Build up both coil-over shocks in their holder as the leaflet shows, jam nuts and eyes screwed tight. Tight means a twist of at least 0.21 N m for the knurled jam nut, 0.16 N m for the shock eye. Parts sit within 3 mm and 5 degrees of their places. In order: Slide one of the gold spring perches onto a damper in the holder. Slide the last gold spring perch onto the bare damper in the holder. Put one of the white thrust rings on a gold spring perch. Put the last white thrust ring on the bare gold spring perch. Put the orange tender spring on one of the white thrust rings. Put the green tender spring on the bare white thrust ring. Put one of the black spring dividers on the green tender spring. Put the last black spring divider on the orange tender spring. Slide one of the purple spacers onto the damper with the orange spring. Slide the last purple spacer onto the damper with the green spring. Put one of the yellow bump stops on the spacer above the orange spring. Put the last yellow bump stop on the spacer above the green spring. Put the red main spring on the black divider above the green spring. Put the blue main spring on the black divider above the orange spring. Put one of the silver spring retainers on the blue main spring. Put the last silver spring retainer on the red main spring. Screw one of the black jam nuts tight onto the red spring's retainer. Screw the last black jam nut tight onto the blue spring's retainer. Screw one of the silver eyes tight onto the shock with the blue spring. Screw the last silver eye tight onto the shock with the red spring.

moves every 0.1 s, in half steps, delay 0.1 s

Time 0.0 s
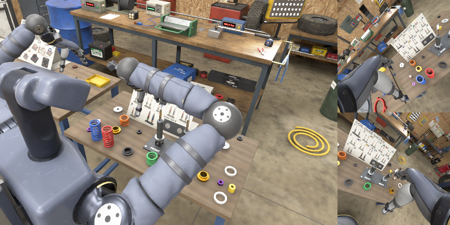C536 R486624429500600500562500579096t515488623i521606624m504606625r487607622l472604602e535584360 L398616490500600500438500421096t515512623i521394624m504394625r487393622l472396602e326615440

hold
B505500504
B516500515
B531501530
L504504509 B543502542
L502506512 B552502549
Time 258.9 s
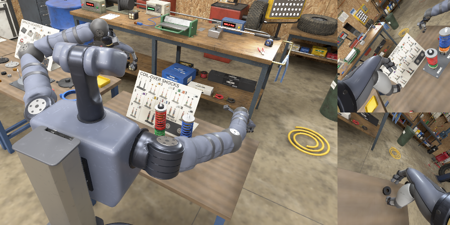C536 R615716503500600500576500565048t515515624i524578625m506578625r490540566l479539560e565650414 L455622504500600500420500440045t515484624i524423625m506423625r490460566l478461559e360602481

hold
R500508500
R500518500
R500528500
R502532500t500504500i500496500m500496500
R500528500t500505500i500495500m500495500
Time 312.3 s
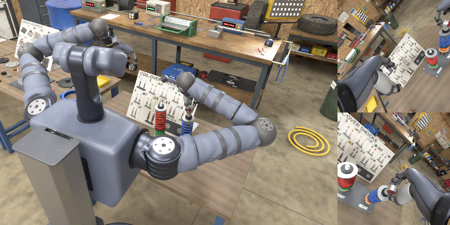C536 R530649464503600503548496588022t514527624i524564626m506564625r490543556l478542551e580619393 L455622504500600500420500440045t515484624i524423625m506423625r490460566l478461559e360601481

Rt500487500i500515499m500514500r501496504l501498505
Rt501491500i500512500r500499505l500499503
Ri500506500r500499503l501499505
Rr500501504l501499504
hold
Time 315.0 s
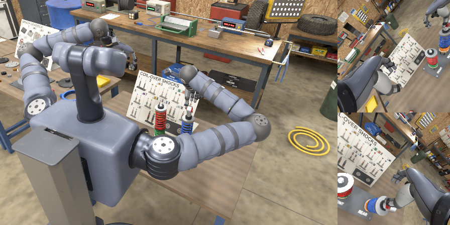C536 R532648475500600500548500588053t519512624i524579625m506579625r490540566l478539560e578619398 L455622504501600500420500440045t515484624i524423625m506423625r490460566l478461559e360601481

R530502486t494506500e511506472
R524502477t492502500e511504470
R515504471t491498500e511504470
R504506467t492493500e509500472 L504498497
R488504470t495491500e505502485
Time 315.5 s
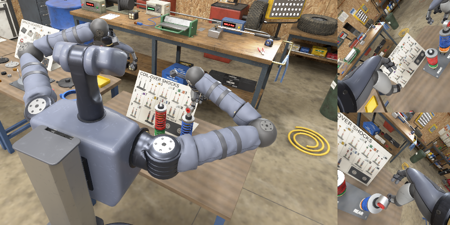C536 R538648471500600500548500587040t514524624i524579625m506579625r490540566l478539560e580619392 L455622504500600500420500440045t515484624i524423625m506423625r490460566l478461559e360601481

R477500476t498489500e500498498 L498498498
R470500489t501489501
R467500500t504491501
R472500511t507494501 L498500500
R479500520t508497500
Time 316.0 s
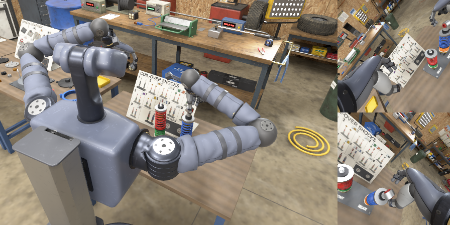C536 R532649467500600500548500588054t508511624i524579625m506579625r490540566l478539560e580619392 L455622504500600500420500440045t515484624i524423625m506423625r490460566l478461559e360601481

R488500526t508501500
R499502529t507504500
R511502527t505507500
R520500519t503509500
R528500509t500511500
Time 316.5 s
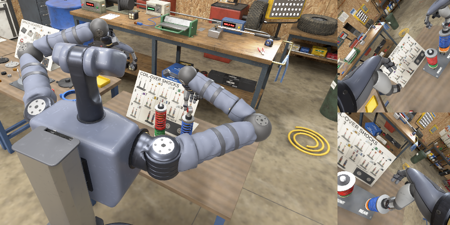C536 R532649474500600500548500588057t520508624i524579625m506579625r490540566l478539560e578619398 L455622504500600500420500440045t515484624i524423625m506423625r490460566l478461559e360601481

R533500500t497510500
R530502488t494509500
R526502477t492505500
R514504467t490500500
R504504465t489494500
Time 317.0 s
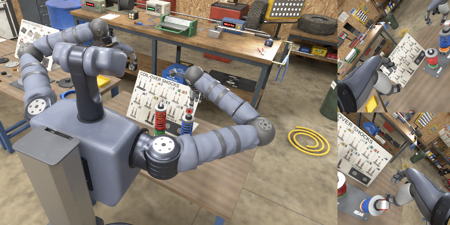C536 R537648472500600500549500587040t520524624i524579625m506579625r490540566l478539560e580620394 L455622504500600500420500440045t515484624i524423625m506423625r490460566l478461559e360601481

R488504470t492490501 L502498498
R478502478t496489501
R470500489t500489501 L496500501
R467500500t503490501
R471500509t506493501
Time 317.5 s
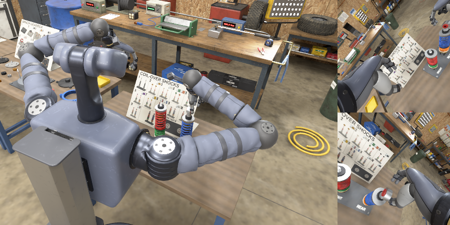C536 R534649467500600500548500588050t507515624i524579625m506579625r490540566l478539560e580620391 L455622504500600500420500440045t515484624i524423625m506423625r490460566l478461559e360601481

R477500518t508497500e489488528
R488500526t509500500
R499500529t508504500
R511500527t506507500
R520500521t503510500
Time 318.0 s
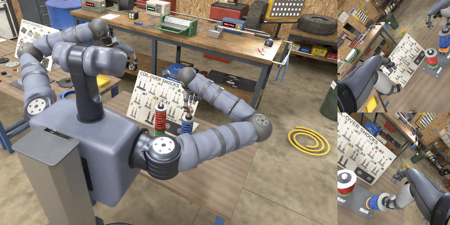C536 R530649472500600500548500588060t517505624i524579625m506579625r490540566l478539560e578619397 L455622504500600500420500440045t515484624i524423625m506423625r490460566l478461559e360601481

R528500509t500511500 L502500500
R530500499t497511500
R530500488t494508500
R526502477t492504500
R515504469t490499500 L504498497
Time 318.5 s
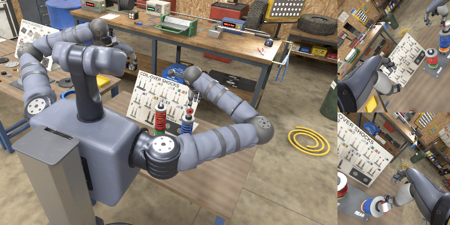C536 R536649474500600500548500588043t523521624i524579625m506579625r490540566l478539560e579619395 L454622504501600500420500440045t515484624i524423625m506423625r490460566l478461559e360601481

R504506465t489494500
R490504467t492490500
R477502476t496488500
R470500489t500489501
R469500499t503491501
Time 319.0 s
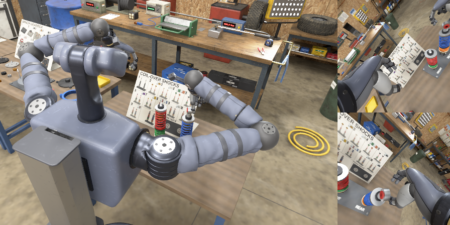C536 R535650467500600500548500588048t508517623i524579625m506579625r490540566l478539560e581620390 L455622504500600500420500440045t515484624i524423625m506423625r490460566l478461559e360601481

R478500502t507495501
Rt509498501
Rt509501501
Rt508503500
Rt506505500
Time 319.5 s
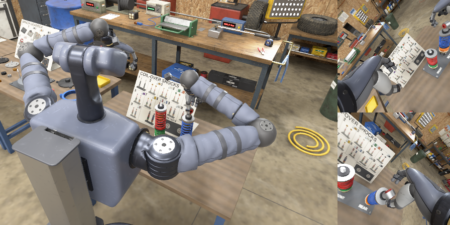C536 R532649467500600500548500588056t514509624i524579625m506579625r490540566l478539560e580620393 L455622504500600500420500440045t515484624i524423625m506423625r490460566l478461559e360601481

Rt505506500
Rt504506500
Rt504507500
Rt503508500
Rt503509500
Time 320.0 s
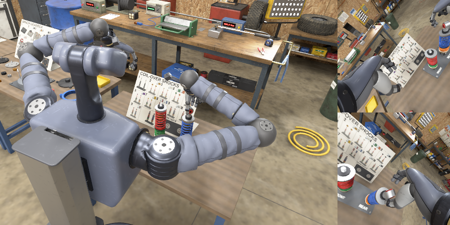C536 R532649467500600500548500588055t516510624i524579625m506579625r490540566l478539560e580620393 L455622504500600500420500440045t515484624i524423625m506423625r490460566l478461559e360601481

Rt502509500
Rt502510500
R498500498500494500500
R489502486500480500500t502510499
R486502480500462500500t500505499i500499500m500499500
R492502487500438500500t499507499i499495500m500495499r500500499l501500499 L500500500
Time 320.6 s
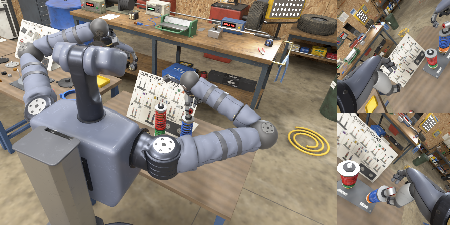C536 R530650465500600500538500593047t517518624i524579625m506579625r490540566l478539560e580620391 L455622504500600500420500440045t515484624i524423625m506423625r490460566l478461559e360601481

R499500494500422500500t499513498i499489499m500490498r500500497l501500497e512512443
R502500498500418502500t499499500i500499500m500499500r500500501l500500501
R502500500500430502500t499501501i501496500m500497501l500500501
R502498502500462502500i501497500m500497501r500500502
R500500502500488500500i500496500
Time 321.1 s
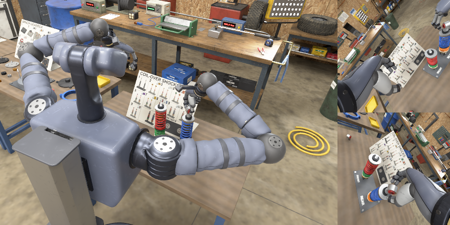C536 R530650463500600499474501596035t515523624i524572625m506573625r490540566l479539559e583623379 L455622504500600500420500440045t515484624i524423625m506423625r490460566l478461559e360601481

Rt500505499i499498500r500500499
Rt501513497i499494499m500494498r500500497l500500498
Rt500504500i500495500m500495500r500501500l500500501
Rt500497501i501493501m500492501r500500501l500500501
Rt501506499i500499500m500499500r500501500l501500500
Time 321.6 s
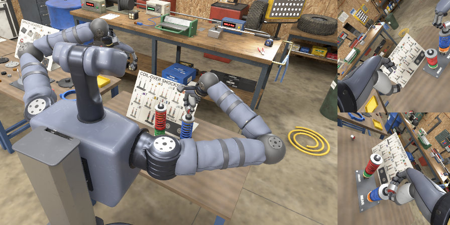C536 R530650463500600500472500596022t515529624i523565625m506565625r490540565l479539559e583624379 L455622504500600500420500440045t515484624i524423625m506423625r490460566l478461559e360601481

Rt502518494i499494497m500495496r500500497l501500497
R500500498t502521493i498494497m500494496
R500498498500516500500r500500497l500500497
R498498500500556500500t502515495m500494498r500500497
R498498500500588500500t502512496i500494498m500495498r500500497l501500498
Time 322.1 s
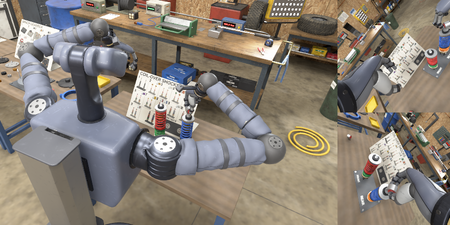C536 R530650463500600499482501598018t515532623i523564625m506565624r490540562l479539556e583624379 L455622504500600500420500440045t515484624i524423625m506423625r490460566l478461559e360601481

R498498500500600500500t502513496r500500497l501501498e483470564
R498498500500604500500t503516495i499493498m499493498l500501498
R498498500500606498500t505519493i499492497m499490496r500501497l500500498e466462595
R498498502498606498500t507520493m499487495l500500498e457430589
R496496503498606498500t509519493i499494498r499501498l500501498e447402577
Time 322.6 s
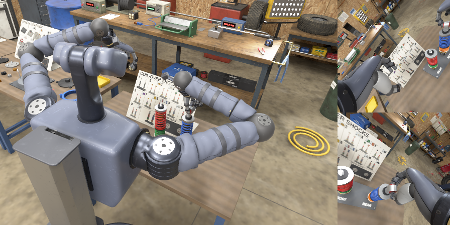C536 R530650463498600500570501571016t509533622i523561623m507567625r491541558l479540553e578617396 L455622504500600500420500440045t515484624i524423625m506423625r490460566l478461559e360601481

R496496501500594498500t512522492i499493499m499483494r499501499e445408559
R498496500500556498500t514522492i499494499m498481493e463440531
R498496500498522498500t517523492m498478491r500502499l500501500
R498496500498510500500t520524492i498494499m499478491e489480506
Re490476500
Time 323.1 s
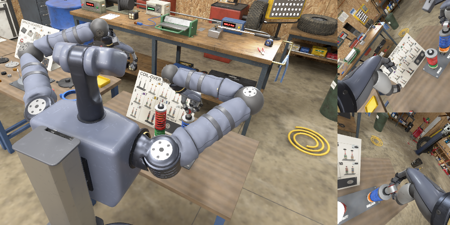C536 R530650463500600501597500524014t505535622i524559623m505567626r490543556l478542551e569599408 L455622504500600500420500440045t515484624i524423625m506423625r490460566l478461559e360601481

R498496500498506500500t521525491i497492498m499479491
R498496500498502500500t514517495i498495498m499486494e493482497
R498496502498488500500t504504499i499499499m500496498e498472486
R498496500500478500500t500499500i500501500m501501500e502474477
R498496500500478500500t500498500i500503500m501502500e502480479
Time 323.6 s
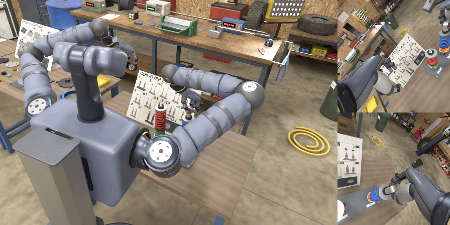C536 R530650463500600500596500529016t505534622i525559624m505568626r490543556l478542551e567594406 L455622504500600500420500440045t515484624i524423625m506423625r490460566l478461559e360601481

R498496502500482500500t500497500i500503500m501503500
R498496502500482500500t501493500i500506500m501504499r500499501l500500501e503486481
R500498500500482500500t507484501i500515501m500511498r500498504l501498503
R500498498500482500500t509485502i499513501m500509499r500499503l500499503
R500498498500484500500t507491502m500503500r500499506l500498505
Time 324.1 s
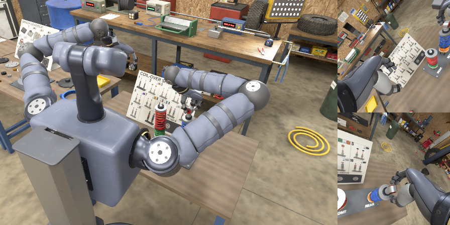C536 R529649464500600500588500547044t510518624i524574625m506580625r490541559l478540554e569590400 L455622504500600500420500440045t515484624i524423625m506423625r490460566l478461559e360601481

Ri499503500m500497500l500500503
R500500500500498500500t502501500m500497500l500500503
Rr500500502
Rr500500502
Rt501500500r500500502l501500501
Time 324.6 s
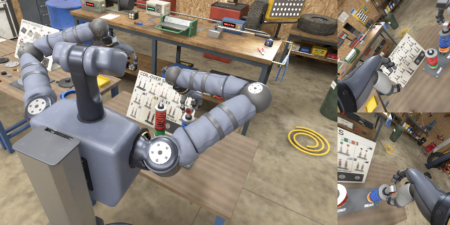C536 R529649463500600500586500551046t514517624i523577625m506578625r490541564l478540558e569591399 L455622504500600500420500440045t515484624i524423625m506423625r490460566l478461559e360601481

hold
R502502500r500499501
Rl500499501
R500500498
hold
hold
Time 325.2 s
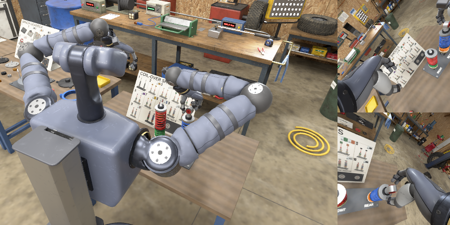C536 R530649463500600500586500550046t515517624i523577625m506578625r490540566l478539559e570591399 L455622504500600500420500440045t515484624i524423625m506423625r490460566l478461559e360601481

R506498491 L492508501t500499500i500501500m500501500
R515494483 L485520505t500497500
R532490474e519502456 L473536507t500490499i500505499m500504499r500500498l501500498
R554486470500498500500e527510436 L463554509t500497500i500502500m500501500r499500500l501500500
R575486478e532524427 L457572512500504500500t500502501r500500501
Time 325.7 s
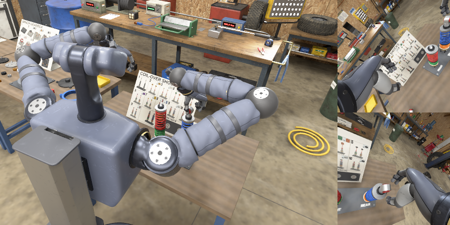C536 R535648459500600500586500551046t515517624i523577625m506577625r490540566l478539559e572591394 L450628505500600500420500440036t515478624i524426625m506426624r490460565l479461558e356604480

R592486494498496500500e530532430 L455584512500506502500i500498501
R599488511498494500500e524530439 L454588514500508502500t500503500i500499500
R597488521500494500500 L454588514500508500500
R596484526502494498500 L454590514500508500500
R594482528502492498500 L453590512500510500500
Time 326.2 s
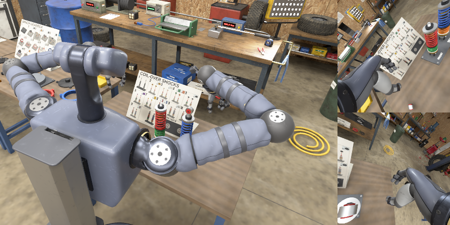C536 R560644460499600500584501555046t515517624i523577625m506577625r490540566l478539559e579599376 L438652509500600500416500445042t515482624i524425625m506425625r490460566l479461559e343616473

R594478528500494500500 L453590512500510500500
R594476526500494500500 L453588512500510500500
R585478521e500498498 L450586515500512500500
R572482516502498498500 L450586515500512500500
R550486507502498498500 L448586513500510500500
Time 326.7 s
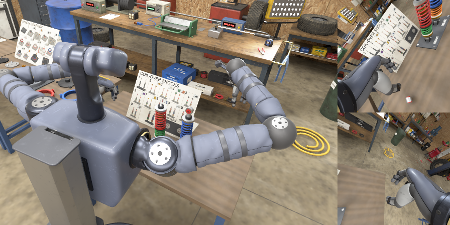C536 R586638467499600499581501559046t515517624i523577625m506577625r490540566l478539559e580602373 L425676513500600500411500455042t515482624i524425625m506425625r490460566l479461559e334625464

R531494503 L448586513500508500500
R514498501 L448584515502508500500
L450584515502508500500
L453576512500506500500
L463564509500504500500
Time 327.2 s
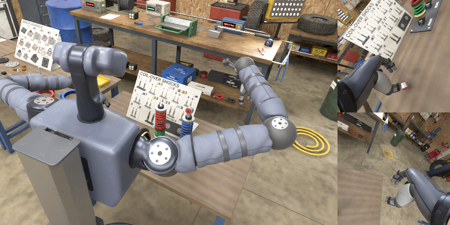C536 R592637467500600500580500560046t515517624i523577625m506577625r490540566l478539559e581602373 L411700517500600500408500462042t515482624i524425625m506425625r490460566l479461559e331629460

L479546506e503502506
L491530504
hold
L500504498
hold
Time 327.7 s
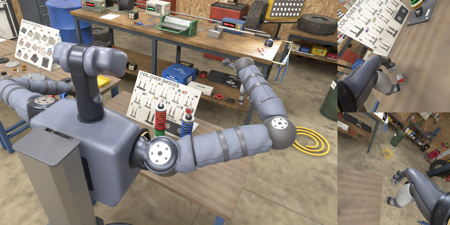C536 R592637468500600500580500560046t515517624i523577625m506577625r490540566l478539559e581602373 L406709518500600500407500463042t515482624i524425625m506425625r490460566l479461559e331630460

hold
hold
L500508500
L500518500
L502528500
L502530500500502500500t500496500i500504500m500503500
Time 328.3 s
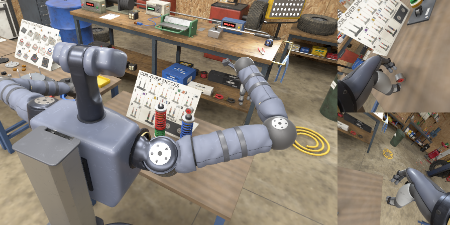C536 R592637467500600500580500560046t515517624i523577625m506577625r490540566l478539559e581602373 L406711518500600500407500463042t515482624i524425625m506425625r490460566l479461559e332631461

L500528500t500495500m500504500
L500522500t500495500i500504500m500504500
L500514498t500496500i500504500m500504500
L500504498t500499500i499500500m501500500
Lt500495499i500502500m500502500r500500499l500500499
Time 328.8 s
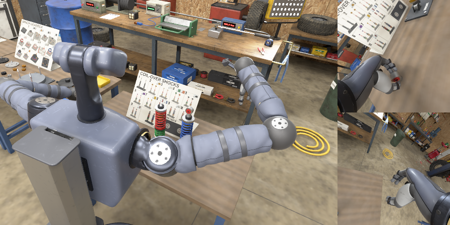C536 R592637468500600500580500560046t515517624i523577625m506577625r490540566l478539559e581602373 L407718518500600500407500464031t515476624i524430625m506430625r490460566l479461559e333633463

Lt500494500i500506500m500506500r499500500l500501500
Lt500497500i500504500m500503500r499500500
Lt500496499m500502499r500500499l500500499
Lt501491498i499504499m500504499r501500497l501500498
Lt501487496i499506498m500506498l501500497
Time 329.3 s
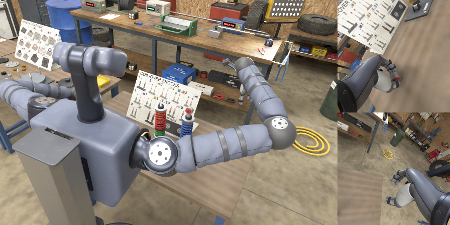C536 R592637467500600500580500560046t515517624i523577625m506577625r490540566l478539559e581602373 L407718518500600500407500464022t515471624i523434625m506434625r490460566l479461559e333633462

Lt500492498i500505499m500504499r500500497
Lt500491498i500506499m500505499r500500497l501500497
Lr500500497
Lm500506498r500500497l500500498
L500498500i499506498r500500497l500500498
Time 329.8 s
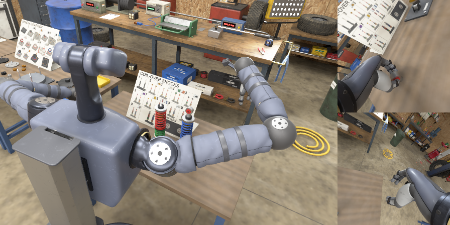C536 R592637467500600500580500560046t515517624i523577625m506577625r490540566l478539559e581602373 L407718518500600500407500464018t515469624i524435625m507435625r491460561l480461555e333633462

L502488500
L506476499
L517458493t501489497m499505498r499499499l500499499
L530442486498496500500
L545430482498492500500
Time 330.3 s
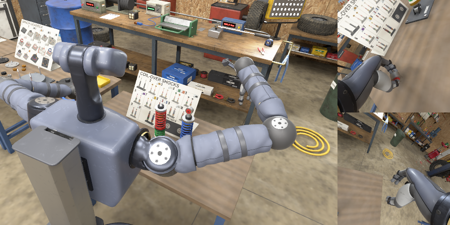C536 R591637468500600500580500560046t515517624i523577625m506577625r490540566l478539559e581602373 L408713517500600500407500464018t515469624i523436625m507436625r490460558l479461553e333631462

L555424478500488500500r500499499l500499499
L563422475500486500500
L568424474500484500500t501488497m500506498r500499499l500499499
L572426473500480500500r500499499l500499499e521482529
L572426471498478500500r500498499e531480537
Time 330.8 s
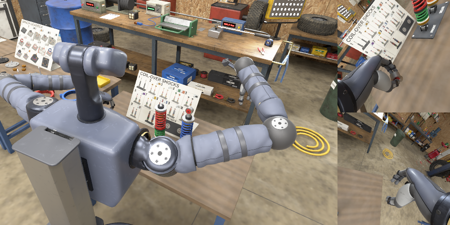C536 R591637467500600500580500560046t515517624i523577625m506577625r490540566l478539559e581602373 L424692511500600500411500453018t515469624i523435625m506436625r490459557l478459551e334628463

L574428471498478500500e536480540
L576430468500478500500
L576430468500478500500
L578432468500476498500
L580436469500476498500
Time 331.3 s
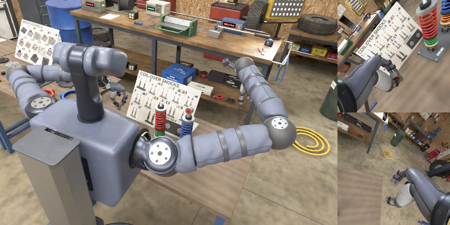C536 R592637467500600500580500560046t515517624i523577625m506577625r490540566l478539559e581602373 L444672503499600500423499436018t515469624i523435625m506436625r490457556l478458551e346622475

L580438469500478500500e590458551
L581438467498478500500e600450545
L583440465500478500500e606450538
L585444464500480500500e611452529
L585448466500482500500e611454519
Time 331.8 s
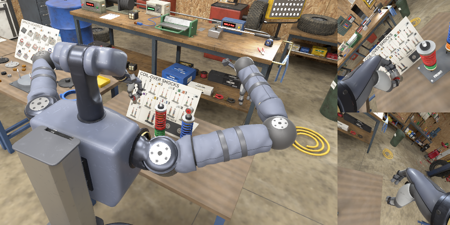C536 R592637468500600500580500560046t515517624i523577625m506577625r490540566l478539559e581602373 L467655494500600500439500421018t515469624i523435625m506436625r490457556l478458551e371611488

L585452466500486500500e609458509
L583460465500488500500e606460499
L576470468500492500500
L566482474500496500500
L547494481
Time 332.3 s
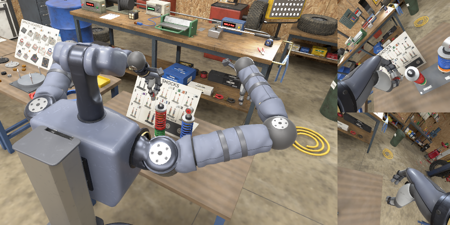C536 R592637467500600500580500560046t515517624i523577625m506577625r490540566l478539559e581602373 L492643484499600500450499413018t515469624i523435625m506436625r490457556l478458551e404599490

L528502489
L511504494
hold
hold
hold
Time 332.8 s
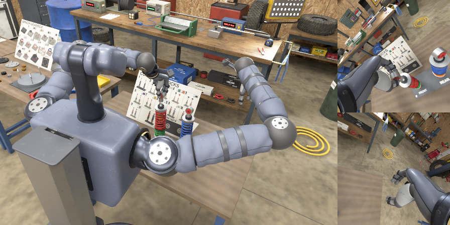C536 R592637468500600500580500560046t515517624i523577625m506577625r490540566l478539559e581602373 L497643481500600499450499413018t515469624i523435625m506436625r490457556l478458551e409599489

hold
L500502502504500499500
L500504502506500501500
L500508500509500503500
L502514500509500503500
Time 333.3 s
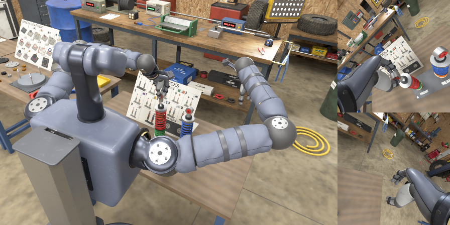C536 R592637468500600500580500560046t515517624i523577625m506577625r490540566l478539559e581602373 L497644482499600503450502413018t515469624i523435625m506436625r490457556l478458551e409599489

L502516500
L500514498
L498514498
L498512500
L500506500
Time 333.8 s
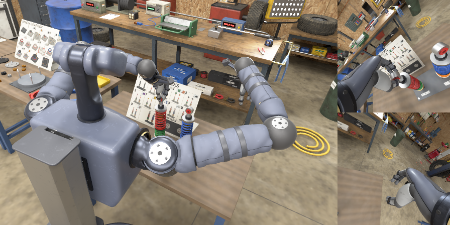C536 R592637468500600500580500560046t515517624i523577625m506577625r490540566l478539559e581602373 L497648482498600506450504413018t515469624i523435625m506436625r490457556l478458551e411600489

L500502500
Lt501491497i500505499
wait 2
Lt500495499i499502499m500503499
L500500502t500499500i499500500m500499500
Lt500501500i500498500m500498500
Lt500502500i500497500m500497500
Lt500503500i500496500m500496500
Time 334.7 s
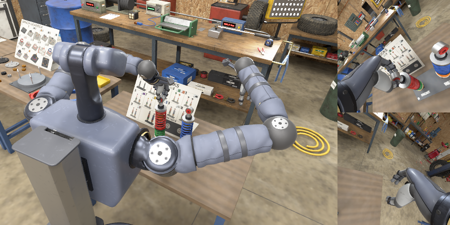C536 R592637467500600500580500560046t515517624i523577625m506577625r490540566l478539559e581602373 L497649482498600506450504413021t516471624i524434625m506435625r490457556l478458551e411601489

Lt500508500i500492500m500492500r500501502l500501501
Lt500516500i500489500m500488500r500503503l501502505
Lt500512500r500502506l500501504
Lt500506500r500501504l501502504
Ll500501504
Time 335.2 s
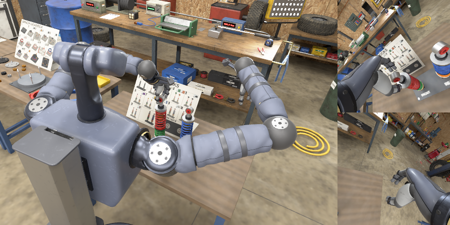C536 R592637467500600500580500560046t515517624i523577625m506577625r490540566l478539559e581602373 L497649482498600506450504413049t515486624i524422625m506422625r490460561l478460555e411601489

Li500499500r500500502l501500504
Lr500500502
L500500502r500500502
L501500504498500500500r500500502l500500501
L501500508498500498500r500500502
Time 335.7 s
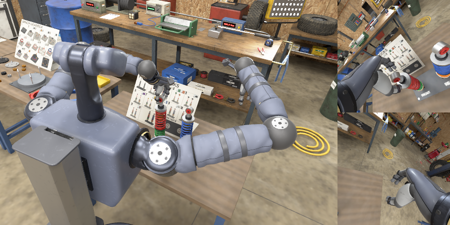C536 R592637467500600500580500560046t515517624i523577625m506577625r490540566l478539559e581602373 L498649482498600505450504413050t515486624i524421625m506421625r490460564l479461559e411601489

L501498508496500499500
L501498508496500499500
L503498508496500499500
L503500508
L501500506498500498500
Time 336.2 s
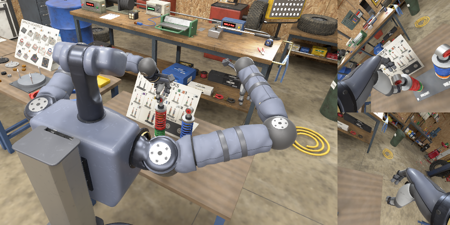C536 R592637467500600500580500560046t515517624i523577625m506577625r490540566l478539559e581602373 L498648484499600502450501413050t515486624i524421625m506421625r490460566l479461560e410602490

L501500504498500498500e494496499
L500498502498500498500
hold
Lt499500500
hold
L495500507
